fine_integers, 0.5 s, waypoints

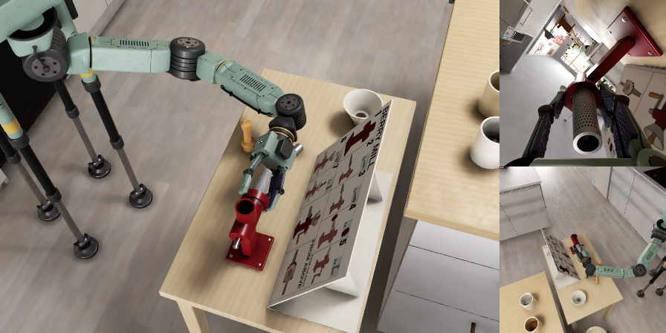R 896 39 136, 36 -93 0, 69 26 -68, 56. Base. Camera 1354 -426 1178, -41 40 -82, 75 65 -5
89585,3908,13570,4074,17438,-14806,5618,0,0,0

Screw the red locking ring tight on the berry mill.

89652,3849,13590,10730,11950,-7459,5038,15,-12,1
